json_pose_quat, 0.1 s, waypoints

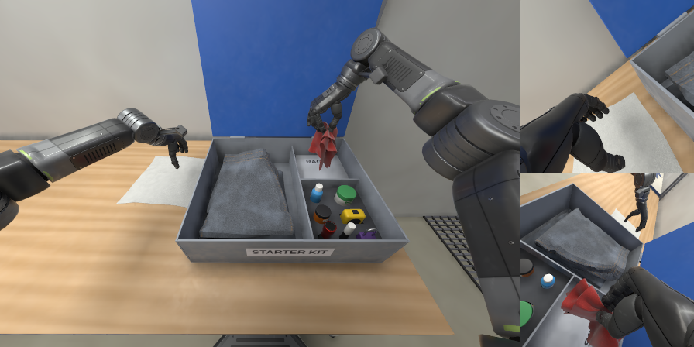R 621 -200 241, -1 -19 -98, 3 98 -19, 0, tips 16 28 123, 20 43 123, 4 43 123, -12 47 122, -28 84 110. L 657 309 108, 3 0 -100, -100 0 -3, 76, tips 15 -1 124, 21 -92 125, 4 -92 125, -13 -93 121, -27 -93 108. Base. Head 0 38. Camera 128 1 527, 72 0 -69, 0 -100 0
{"right": {"position": [0.621, -0.200, 0.241], "rotation": [0.003, -0.017, -0.995, 0.096], "gripper": 0.000, "thumb": [0.016, 0.028, 0.123], "index": [0.020, 0.043, 0.123], "middle": [0.004, 0.043, 0.123], "ring": [-0.012, 0.047, 0.122], "little": [-0.028, 0.084, 0.110]}, "left": {"position": [0.657, 0.309, 0.108], "rotation": [0.008, -0.707, 0.707, -0.011], "gripper": 0.076, "thumb": [0.015, -0.001, 0.124], "index": [0.021, -0.092, 0.125], "middle": [0.004, -0.092, 0.125], "ring": [-0.013, -0.093, 0.121], "little": [-0.027, -0.093, 0.108]}, "base": [0.000, 0.000, 0.000], "head": [0.001, 0.665]}

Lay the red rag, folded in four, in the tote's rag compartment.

{"right": {"position": [0.627, -0.238, 0.224], "rotation": [0.004, -0.016, -0.993, 0.120], "thumb": [0.021, 0.071, 0.100], "index": [0.017, 0.021, 0.109], "middle": [0.005, 0.034, 0.118], "little": [-0.028, 0.085, 0.110]}, "left": {"position": [0.657, 0.310, 0.108], "rotation": [0.004, -0.707, 0.707, -0.007], "gripper": 0.075, "little": [-0.027, -0.094, 0.108]}, "base": [0.000, -0.001, 0.000], "head": [0.003, 0.664]}
